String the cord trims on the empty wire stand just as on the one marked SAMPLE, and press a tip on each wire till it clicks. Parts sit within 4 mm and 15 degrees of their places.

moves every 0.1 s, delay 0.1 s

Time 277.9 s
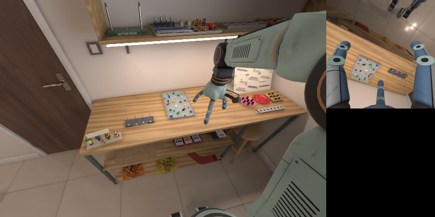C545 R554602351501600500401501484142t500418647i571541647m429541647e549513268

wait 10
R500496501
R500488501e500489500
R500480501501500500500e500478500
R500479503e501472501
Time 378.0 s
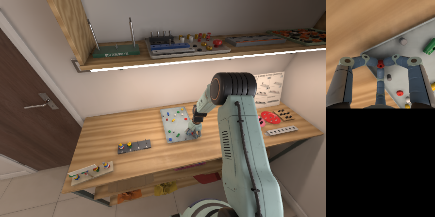C545 R554692374500600500431500572015t500485632i514508632m487507632e551556326

hold
Rt500503498m505498497
hold
R500496500
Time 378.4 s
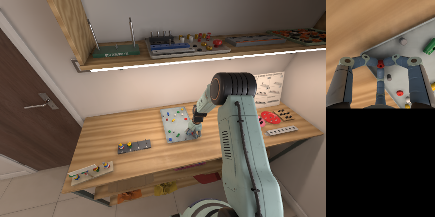C545 R554692374500600500431500572015t500485632i514508632m487507633e551556326

R500490500m505497496
R494482499i495497496
R482475496i494497496
R468476492500498500500m506497497
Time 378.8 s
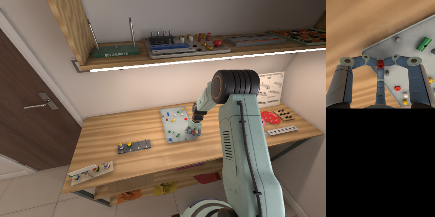C545 R552686373500600500431500572015t500485632i514507632m487507632e551553325

R456483489499496500500
R450490488499495500500
R449492488500494500500t500504497m506497496
R448491488500493501500
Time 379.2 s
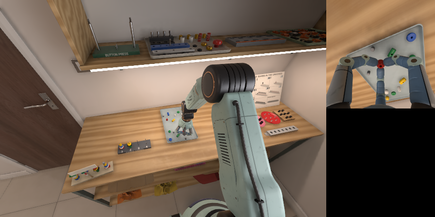C545 R533680369501600500427500568015t500485632i514507632m487507632e541546319

R447491487500493501500
R448492487499492500500t500504498
R449491488499492500500
R448491488500492501500
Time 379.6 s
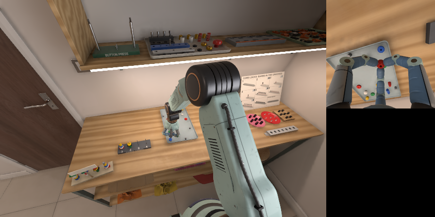C545 R511676364501600500419501559015t500485632i514507632m487507632e529544315

R448491488500492501500
R448492487500491501500
R448492487500491501500
R449494488500492501500
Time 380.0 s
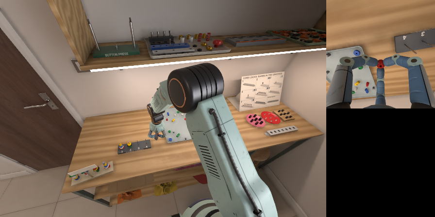C545 R491672359500600500413500550015t500485632i514507632m487507632e517543310

R449496488500492500500
R448497487499492500500
R447498487499493501500
R450499488500495501500
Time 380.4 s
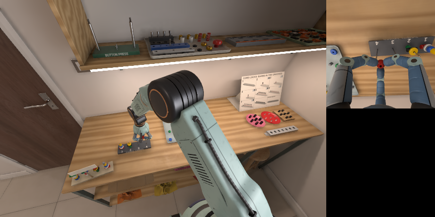C545 R465670353501600500407501538015t500485632i514507632m487507632e506546306

R453500489500495501500
R461500491500496501500
R474500494
R486500497500499500500
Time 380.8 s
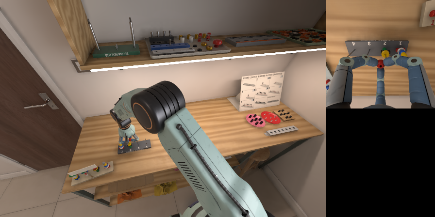C545 R447670349500600500405500532015t500485632i514507632m487507632e496552303

hold
R499500500
R500500500500500501500
hold
